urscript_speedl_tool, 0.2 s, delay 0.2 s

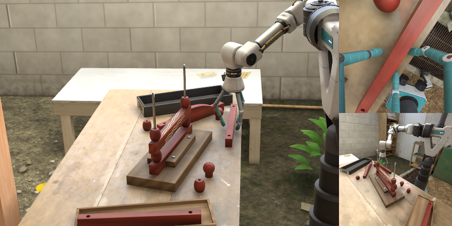R 221 873 1949, 0 100 0, 99 0 -16, 58, tips 0 -36 199, 30 18 199, -30 18 200. Base. Camera 1612, -1 39 92, 100 4 0

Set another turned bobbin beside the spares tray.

speedl(in_tool([-0.007, -0.004, -0.150, 0.00, 0.00, 0.02]), a=5)
rq_move(197)
set_thumb([0.000, 0.019, -0.002])
set_index([-0.028, -0.015, -0.005])
set_middle([0.028, -0.017, -0.005])
set_base([0.000, 0.000, 0.00])
